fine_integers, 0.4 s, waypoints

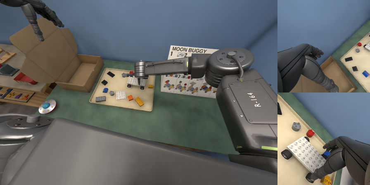R 517 106 85, -1 -1 -100, 98 18 -1, 73, tips 13 -1 106, 18 83 106, 3 84 106, -10 86 102, -23 82 89. L 399 406 408, 0 0 -100, -100 0 0, 81, tips 13 10 103, 18 -89 104, 3 -90 105, -11 -90 102, -24 -88 86. Camera 119 18 578, 50 12 -86, 23 -97 0
51665,10583,8541,-20094,-24116,141,7253,1253,-135,10575,1773,8343,10606,336,8412,10562,-1046,8596,10221,-2304,8250,8861,39934,40622,40781,22196,-22187,-11,8060,1266,1041,10328,1773,-8908,10424,336,-8957,10524,-1051,-9011,10210,-2363,-8789,8573

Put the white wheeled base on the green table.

53073,13203,5571,-21720,-22744,34,7958,1261,-666,10496,1766,8543,10573,335,8503,10549,-1048,8567,10223,-2371,8469,8704,39909,40556,40805,22198,-22193,-1,8060,1266,1041,10328,1773,-8908,10424,336,-8957,10524,-1051,-9011,10210,-2363,-8789,8573
